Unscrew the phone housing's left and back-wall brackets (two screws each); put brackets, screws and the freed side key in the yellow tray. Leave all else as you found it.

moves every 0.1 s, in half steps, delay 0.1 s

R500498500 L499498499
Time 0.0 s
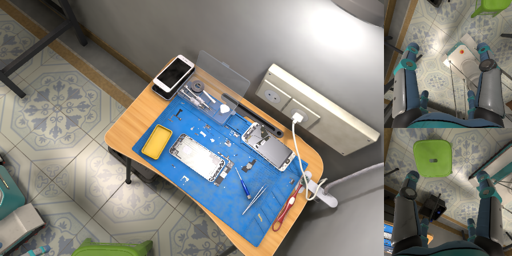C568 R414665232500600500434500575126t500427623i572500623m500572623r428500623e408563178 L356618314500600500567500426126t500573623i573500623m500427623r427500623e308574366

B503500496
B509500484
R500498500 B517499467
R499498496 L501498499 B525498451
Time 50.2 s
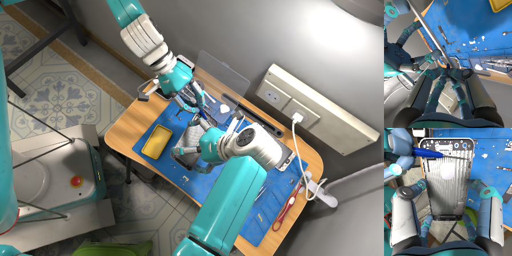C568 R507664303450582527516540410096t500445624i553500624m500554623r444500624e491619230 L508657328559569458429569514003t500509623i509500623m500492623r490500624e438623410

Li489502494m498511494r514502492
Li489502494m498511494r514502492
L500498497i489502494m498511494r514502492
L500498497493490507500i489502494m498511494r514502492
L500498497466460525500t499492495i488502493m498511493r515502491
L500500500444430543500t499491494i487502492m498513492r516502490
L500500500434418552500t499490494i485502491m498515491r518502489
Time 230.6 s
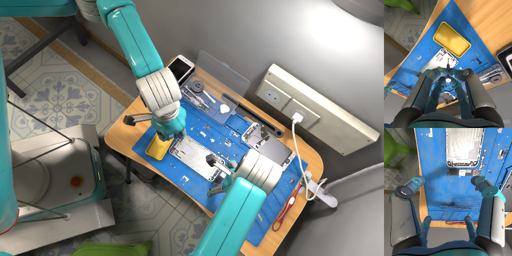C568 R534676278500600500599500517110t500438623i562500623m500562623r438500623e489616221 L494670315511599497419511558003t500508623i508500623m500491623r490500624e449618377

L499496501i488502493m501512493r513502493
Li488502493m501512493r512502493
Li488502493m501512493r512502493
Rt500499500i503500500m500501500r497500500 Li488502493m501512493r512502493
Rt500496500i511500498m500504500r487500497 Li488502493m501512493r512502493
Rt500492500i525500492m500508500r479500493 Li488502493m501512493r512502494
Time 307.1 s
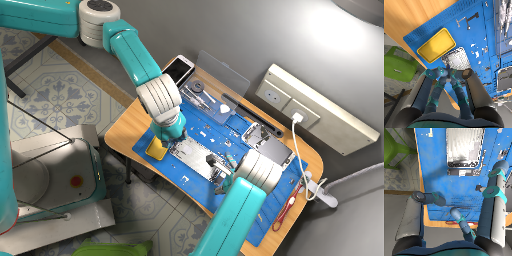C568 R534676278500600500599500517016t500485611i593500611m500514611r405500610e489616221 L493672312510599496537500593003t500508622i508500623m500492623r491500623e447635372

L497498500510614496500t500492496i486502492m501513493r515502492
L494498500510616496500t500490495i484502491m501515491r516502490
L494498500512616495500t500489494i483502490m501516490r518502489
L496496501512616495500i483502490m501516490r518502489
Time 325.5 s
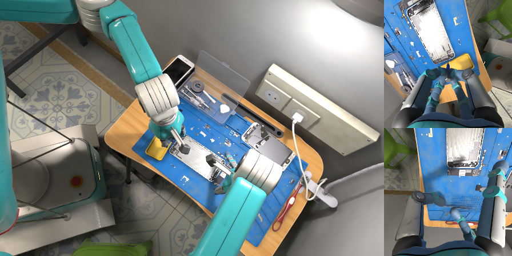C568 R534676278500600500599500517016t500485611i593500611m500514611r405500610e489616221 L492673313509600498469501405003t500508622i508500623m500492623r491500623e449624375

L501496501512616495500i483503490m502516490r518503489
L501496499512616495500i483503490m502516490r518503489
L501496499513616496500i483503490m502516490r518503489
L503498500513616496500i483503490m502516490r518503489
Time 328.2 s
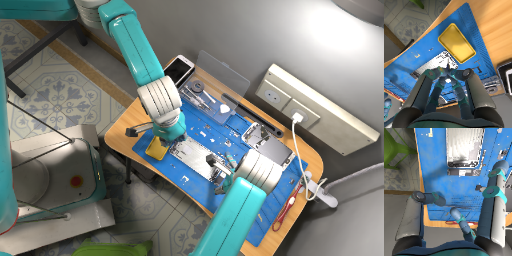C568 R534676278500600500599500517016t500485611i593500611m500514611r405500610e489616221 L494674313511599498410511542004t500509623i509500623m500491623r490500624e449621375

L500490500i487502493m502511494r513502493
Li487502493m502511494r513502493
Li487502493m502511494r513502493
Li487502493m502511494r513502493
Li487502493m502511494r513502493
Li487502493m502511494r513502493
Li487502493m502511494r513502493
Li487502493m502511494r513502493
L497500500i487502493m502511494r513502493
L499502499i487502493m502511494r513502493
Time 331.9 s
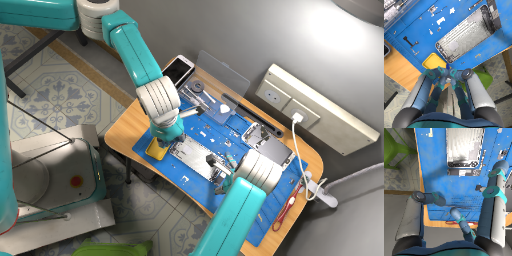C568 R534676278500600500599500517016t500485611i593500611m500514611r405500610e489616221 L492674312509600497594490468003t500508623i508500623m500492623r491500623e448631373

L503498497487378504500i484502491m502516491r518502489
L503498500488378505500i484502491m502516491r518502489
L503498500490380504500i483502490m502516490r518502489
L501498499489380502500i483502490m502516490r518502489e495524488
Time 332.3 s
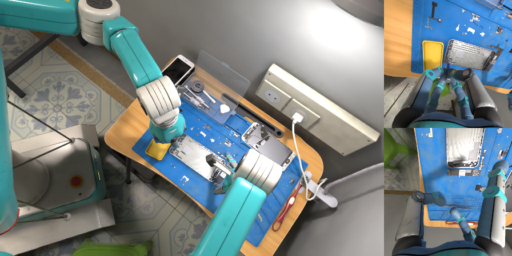C568 R534676278500600500599500517016t500485611i593500611m500514611r405500610e489616221 L493674312510599496584494554003t500508622i508500623m500491623r491500623e448634372

L503498500489388502500i483502490m502516490r518502489
L501492501493428504500i484502490m502516490r518502489
L500486500i484502490m502516490r518502489
L499486499500496500500t500492495i486502492m502514492r516502491
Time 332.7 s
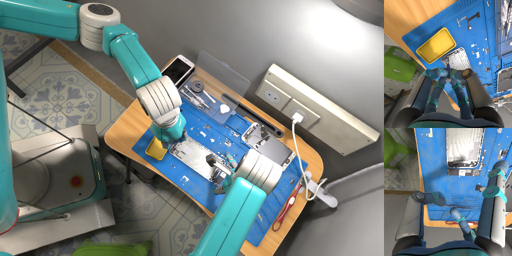C568 R534676278500600500599500517016t500485611i593500611m500514611r405500610e489616221 L493674312510599496526501597003t500508622i508500623m500492623r491500623e447638370

Lt500493497i488502494m502511494r513502493
Lt500493496i488502493m502511494r513502493
L499496501i487502493m502511494r513502493
Li487502493m502511494r513502493
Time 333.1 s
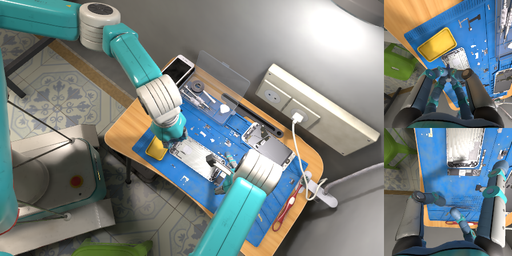C568 R534676278500600500599500517016t500485611i593500611m500514611r405500610e489616221 L493672312510599497524501597004t500509623i509500623m500491623r490500624e447637370

Li487502493m502511494r513502493
Li487502493m502511494r513502493
Li487502493m502511494r513502493
L499496499500508500500i487502493m502511494r513502493
L499496499504548499500i487502493m502511494r513502493
L496498498509590495500i487502493m502511494r513502493
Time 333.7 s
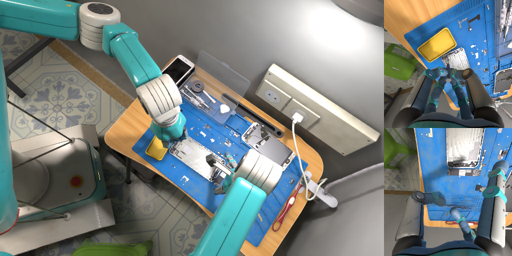C568 R534676278500600500599500517016t500485611i593500611m500514611r405500610e489616221 L493672312510599496526501597004t500509623i509500623m500491623r490500624e447637370

L494498500512610495500i487502493m502511494r513502493
L494498500510614496500i486502492m502512493r514502492
L496496501511614498500t501491495i485502491m502514492r516502491
L496496501512616495500t501490495i483502490m502516491r517502490
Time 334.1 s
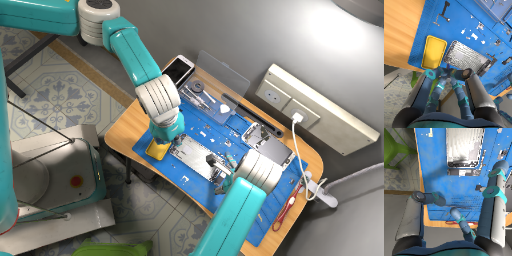C568 R534676278500600500599500517016t500485611i593500611m500514611r405500610e489616221 L493672312510599496584494554004t500509623i509500623m500491623r490500624e448633372

L496498501512616495500t501490494i483502490m502516490r518502489
L497498503510616496500i483502490m502516490r518502489
L497496503511616498500i483502490m502516490r518502489e500492503
L497496503512614495500i483502490m502516490r518502489
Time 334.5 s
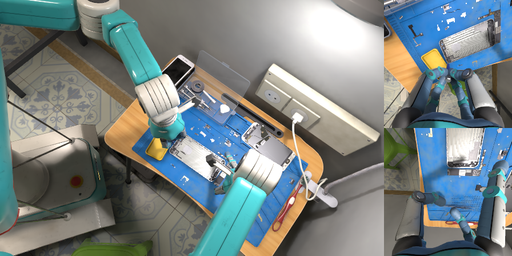C568 R534676278500600500599500517016t500485611i593500611m500514611r405500610e489616221 L492672312509600496595490472003t500508623i508500623m500492623r490500623e448629374

L497498503512614495500i483502490m502516490r518502489
L498498504512616495500i483502490m502516490r518502489
L501496504511616498500i483502490m502516490r518502489
L503496503511616498500i483502490m502516490r518502489
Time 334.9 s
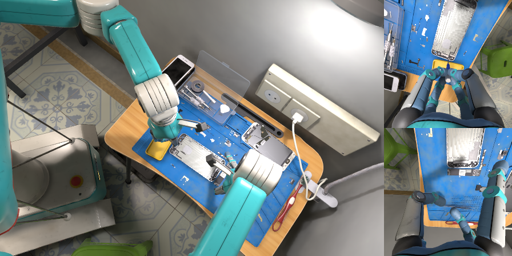C568 R534676278500600500599500517016t500485611i593500611m500514611r405500610e489616221 L492672313509600497541494409003t500508623i508500623m500492623r490500623e449627375

L503496503512616495500i483502490m502516490r518502489
L501496501512616495500i483502490m502516490r518502489
L501498501510616496500i483502490m502516490r518502489
L503498500511614498500i483502490m502516490r518502489
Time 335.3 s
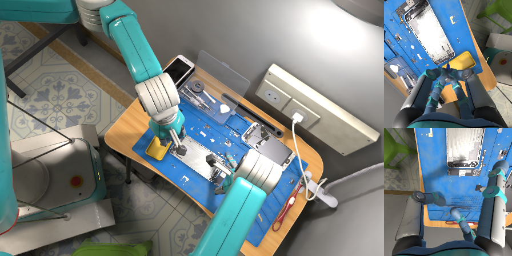C568 R534676278500600500599500517016t500485611i593500611m500514611r405500610e489616221 L492672314510599498459502409003t500508623i508500623m500492623r490500623e449624375

L503496500512614495500i483502490m502516490r518502489
L503496497512616495500i483502490m502516490r518502489
L501496499511616498500i483502490m502516490r518502489
L502496496511612498500i483503490m502516491r518503489
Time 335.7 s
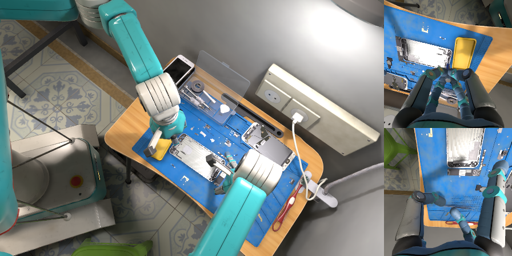C568 R534676278500600500599500517016t500485611i593500611m500514611r405500610e489616221 L493672314511599498405510471003t500508623i508500623m500492623r490500623e449622376

L501496499510590496500i483503490m502516491r518503489
L501496499506564497500i483503489m502516490r518503488
L499498499503534500500t500491495i485502491m502514492r516502491
L499498499501512499500t500493497i488502494m502511494r513502493
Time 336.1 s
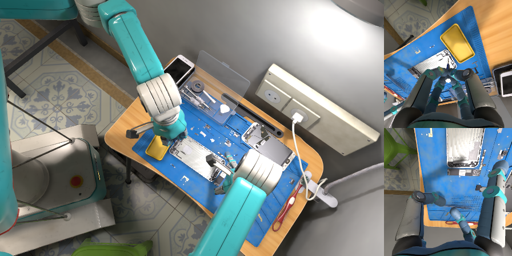C568 R534676278500600500599500517016t500485611i593500611m500514611r405500610e489616221 L494672313511599498408511537003t500508622i508500623m500492623r491500623e449620375

Li488502494m502511494r513502493
Lt500493496i487502493m502511494r513502493
Li487502493m502511494r513502493
Li487502493m502511494r513502493
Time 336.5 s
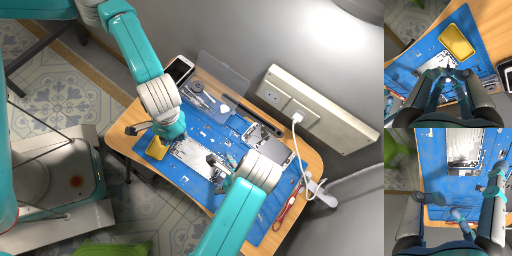C568 R534676278500600500599500517016t500485611i593500611m500514611r405500610e489616221 L494672313511599498410511542004t500509623i509500623m500492623r490500624e449620375

Li487502493m502511494r513502493
L499502501i487502493m502511494r513502493
L499506501i487502493m502511494r513502493
L499506499i487502492m502511494r513502493
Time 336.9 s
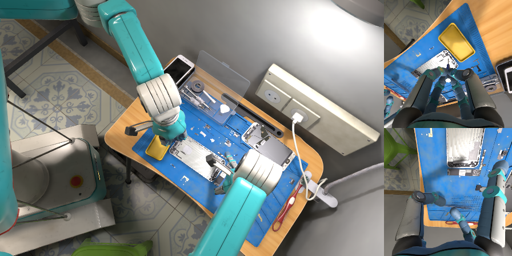C568 R534676278500600500599500517016t500485611i593500611m500514611r405500610e489616221 L494672313511599498410511542004t500509623i509500623m500491623r490500624e449620375

L499504499i487502492m502511494r513502493
Li487502493m502511494r513502493
Li487502493m502511494r513502493
Li487502493m502511494r513502493
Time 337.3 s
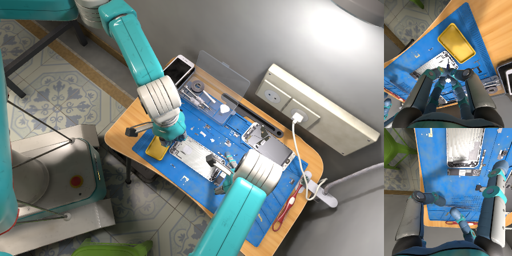C568 R534676278500600500599500517016t500485611i593500611m500514611r405500610e489616221 L494674313511599498410511542004t500509623i508500623m500491623r490500624e449621375

Li487502493m502511494r513502493
Li487502493m502511494r513502493
Li487502493m502511494r513502493
Li487502493m502511494r513502493
Li487502493m502511494r513502493
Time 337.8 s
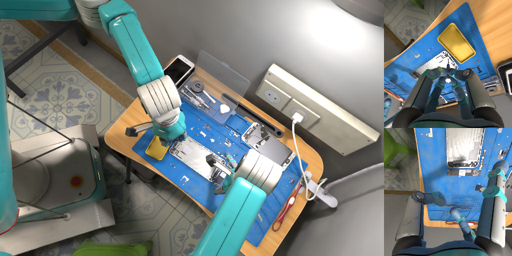C568 R534676278500600500599500517016t500485611i593500611m500514611r405500610e489616221 L494674313511599498410511542004t500509623i509500623m500491623r490500624e449621375

Li487502493m502511494r513502493
L499492499i487502493m502511494r513503493
L499490499i487502492m502511494r513503493
Li487502492m502511494r513503493
Li487502493m502511494r513503493
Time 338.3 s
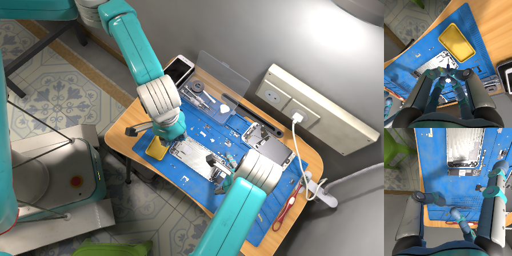C568 R534676278500600500599500517016t500485611i593500611m500514611r405500610e489616221 L494673313511599498410511542004t500509623i508500623m500491623r490500624e449620375

Li487502493m502511494r513503493
Li487502493m502511494r513503493
Li487503493m502511494r513503493
Li487503493m502511494r513503493
Li487503493m502511494r513503493
Li487503493m502511494r513503493
L500498500i487503493m502511494r513503493
L500500500i487503493m502511494r513503493
L499504499i487503493m502511494r513503493
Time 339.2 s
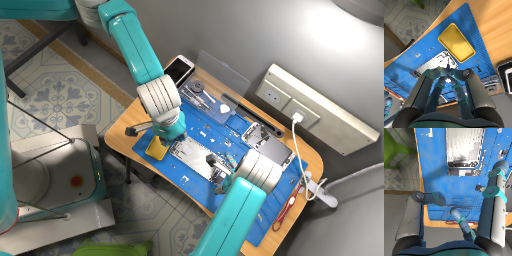C568 R534676278500600500599500517016t500485611i593500611m500514611r405500610e489616221 L494673313511599498410511542004t500509623i509500623m500491623r490500624e449620375

Li487503493m502511494r513503493
Lt500492496i486503492m502512493r514503492
Lt500491495i485503491m502514492r516503491
Lt501490495i483503490m502515491r517503490
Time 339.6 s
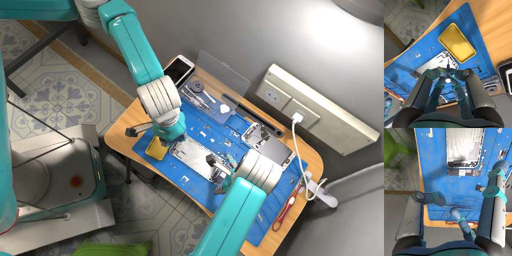C568 R534676278500600500599500517016t500485611i593500611m500514611r405500610e489616221 L494674313511599498410511542003t500509623i508500623m500492623r490500624e449621375

Lt501489494i483503489m502516490r518503489
Li483503489m502516490r518503489
L499498501i483503489m502516490r518503489
L499496501t501490494i484503490m502516490r518503489
L500492500i484503490m502516490r518503489
Lt500493496i488503493m502511494r513503493
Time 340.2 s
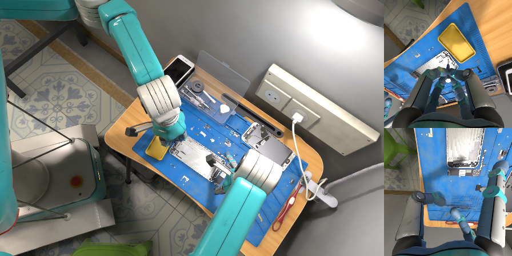C568 R534676278500600500599500517016t500485611i593500611m500514611r405500610e489616221 L494674313511599498410511542003t500508623i508500623m500492623r491500623e449621375

L499496499i488503493m502511494r513503493
L497502500i487503493m502511494r513503493
L499504499i487503493m502511494r513503493
Li487503493m502511494r513503493
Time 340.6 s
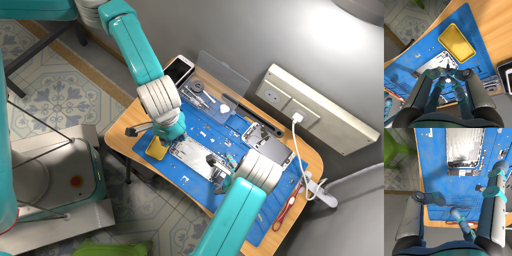C568 R534676278500600500599500517016t500485611i593500611m500514611r405500610e489616221 L494674313511599498410511542004t500509623i509500623m500491623r490500624e449621375

Li487503493m502511494r513503493
Lt500491495i485503491m502513492r515503491
Li484503490m502515491r516503490
Lt501489494i483503489m502516490r518503489
Lt500491495i485503491m502513492r515503491
Lt501489494i483503490m502516491r518503490
L499500501t500493496i488503493m502511494r513503493
L499500501499490501500t500492495i486503492m502513493r514503492
L499500501494446503500t501491495i484503491m502515492r516503491e500514500
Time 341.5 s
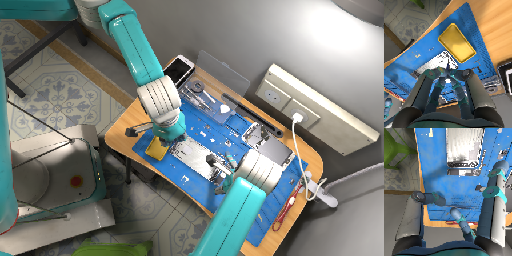C568 R534676278500600500599500517016t500485611i593500611m500514611r405500610e489616221 L494674313511599498409511541003t500508623i508500623m500491623r490500623e449621375

L497500503490402504500t501489494i483503490m502516490r518503489
L497500503489382502500i483503490m502516490r518503489
L497500503489380502500i483503490m502516490r518503489
L496500501488378505500i483503490m502516490r518503489
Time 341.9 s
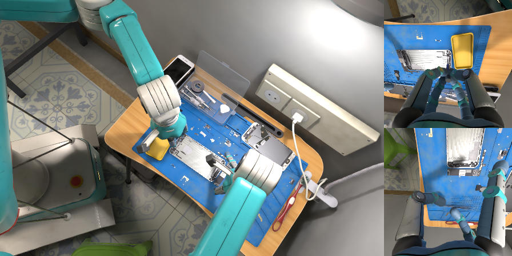C568 R534676278500600500599500517016t500485611i593500611m500514611r405500610e489616221 L493674313511599498404510473003t500508623i508500623m500492623r491500623e449623375

L494500500488378505500t501490494i484503490m502516490r518503489
L494500500487378504500i484503490m502516490r518503489
L494498500487378504500i484503490m502516490r518503489e499518501
L496498498487378504500i484503490m502516490r518503489
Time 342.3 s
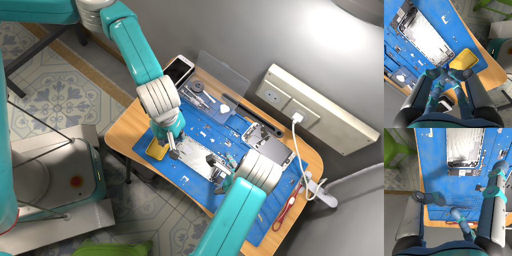C568 R534676278500600500599500517016t500485611i593500611m500514611r405500610e489616221 L493674314510600498460502408003t500508623i508500623m500492623r491500623e449625375

L496498496490378504500i484503490m502516490r518503489
L496498496490380504500i484503490m502516490r518503489
L497498494487380504500i484503490m502516490r518503489
L499498496487380504500i484503490m502516490r518503489e497522494
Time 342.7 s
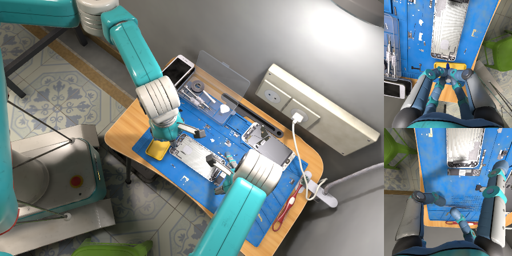C568 R534676278500600500599500517016t500485611i593500611m500514611r405500610e489616221 L492674313509600498546494411003t500508623i508500623m500492623r491500623e449627374

L499498496487380504500i484503490m502516490r518503489
L500498497490380504500i484503490m502516490r518503489
L500498497490378504500i484503490m502516490r518503489
L502498496487378504500i484503490m502516490r518503489
